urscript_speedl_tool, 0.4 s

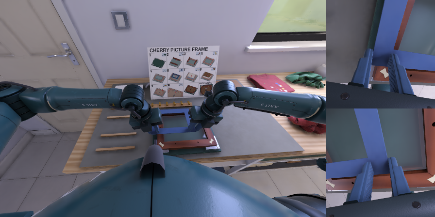R 136 413 259, -22 97 4, 97 22 6, 24. L -42 414 247, 21 97 7, 97 -22 8, 25. Base. Head -4 48. Camera 1320, 0 74 67, 100 0 0

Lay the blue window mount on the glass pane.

speedl(in_tool([-0.046, 0.113, -0.018, 0.02, -0.11, 0.03]), a=5) # right
rq_move(202) # right
speedl(in_tool([-0.050, 0.104, 0.035, 0.00, -0.10, -0.02]), a=5) # left
rq_move(201) # left
set_base([0.000, 0.000, 0.000])
set_head([0.00, 0.00])
